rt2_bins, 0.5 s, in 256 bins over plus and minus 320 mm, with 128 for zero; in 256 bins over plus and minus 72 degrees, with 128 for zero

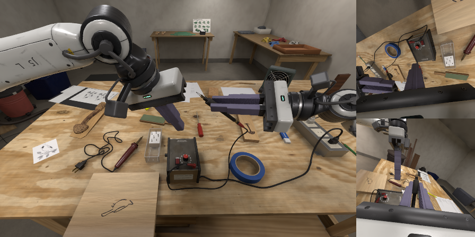R 496 -107 248, 34 92 -19, 91 -28 29, 18. L 454 -3 205, 25 -39 -88, 22 91 -34, 0. Base. Head 0 39. Camera 156 0 470, 78 0 -63, 0 -100 0

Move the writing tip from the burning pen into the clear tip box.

0 128 128 128 128 128 128 255 144 128 165 85 133 97 255 128 128 128 128 128
